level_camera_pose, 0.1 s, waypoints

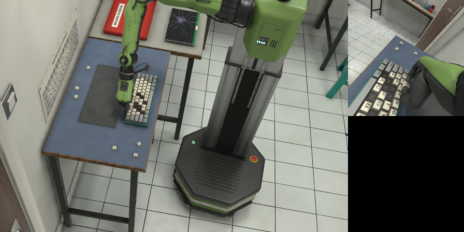R -47 1470 1182, 11 99 10, -21 12 -97, 5, tips 18 32 107, 18 60 108, 7 45 63, -10 43 55. Base. Camera 1517, 8 79 61, 99 -10 0
R488868545511599510479512403005t500500500i500500500m500500500r500500500 B500500500

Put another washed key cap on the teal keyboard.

R494870547505600506492506401000t500503498i501495497r500499501
